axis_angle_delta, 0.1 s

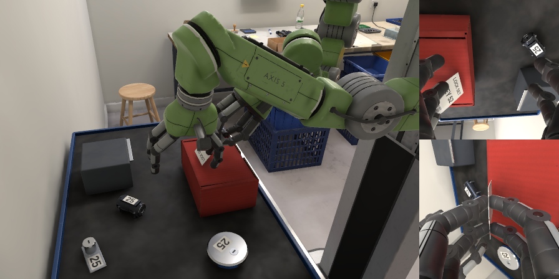R 474 -1 143, 71 0 -70, -70 0 -71, 0, tips 19 -6 146, 18 6 146, -18 6 145, -18 -5 146. L 569 69 144, 9 -25 -97, 100 1 9, 104, tips 18 60 147, 18 -60 147, -18 -60 147, -18 60 147. Base. Camera 671 582 518, -24 -81 -53, -96 28 2

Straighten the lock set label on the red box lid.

right position: -1.2 0.0 -1.8; rotation: 0.04 0.99 0.14 0.3; thumb: 0.0 0.9 -0.4; index: 0.0 -1.3 -0.7; middle: 0.0 -1.1 -0.5; ring: 0.0 1.1 -0.6
left position: 0.2 -4.6 -1.2; rotation: -1.00 -0.05 0.02 1.4; gripper: 10.4; thumb: 0.0 0.0 0.0; index: 0.0 0.0 0.0; middle: 0.0 0.0 0.0; ring: 0.0 0.0 0.0
base: 0.0 0.0 0.0
